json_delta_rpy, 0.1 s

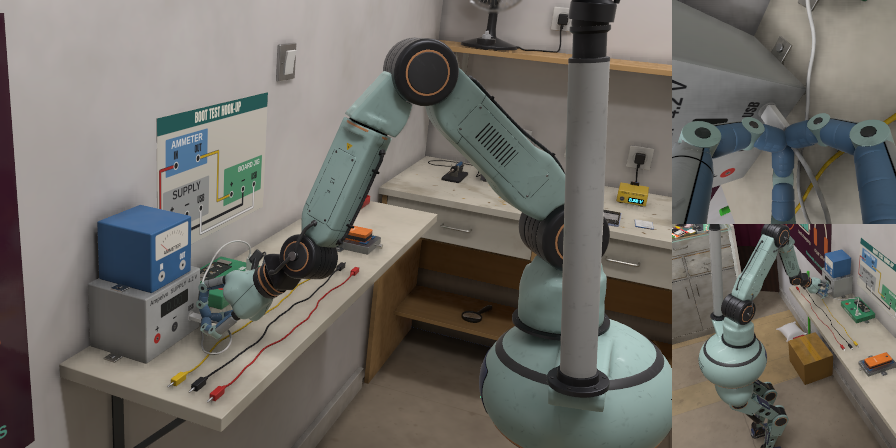R 536 237 37, 77 3 -64, -64 -1 -77, 1, tips 0 -6 131, 9 4 133, -9 4 133. Base. Camera -105 1250 644, 35 -88 -33, -92 -39 7

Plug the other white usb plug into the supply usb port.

{"arm": {"grip": 0.00}}
